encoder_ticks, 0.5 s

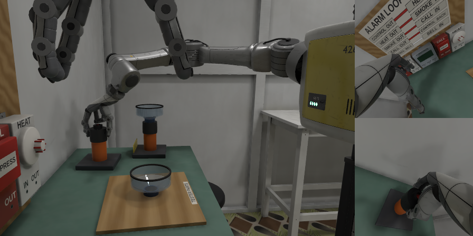R joints 74 70 -76 82 -117 61 -116, 722 -391 118, 0 1 -100, 90 -43 -1, 52, tips 13 18 134, 26 86 136, 7 87 135, -11 43 68. L joints 73 70 -44 121 70 -91 63, 636 260 348, 0 0 -100, -100 0 0, 104, tips 9 10 133, 25 -112 135, 7 -113 135, -11 -113 131. Torso joints 718. Base. Camera 639 525 347, -21 -96 -19, -98 22 1
2890,2847,1179,2986,717,2743,726,52,13,18,134,26,86,136,7,87,135,-11,43,68,2874,2845,1547,3423,2850,1009,2769,104,9,10,133,25,-112,135,7,-113,135,-11,-113,131,718,0,0,2048

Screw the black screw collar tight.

2946,2693,1166,2833,677,3118,1206,38,13,22,133,26,84,135,6,84,135,-11,44,66,2874,2846,1548,3425,2851,1008,2771,104,9,10,133,25,-112,135,7,-113,135,-11,-113,131,718,0,0,2048
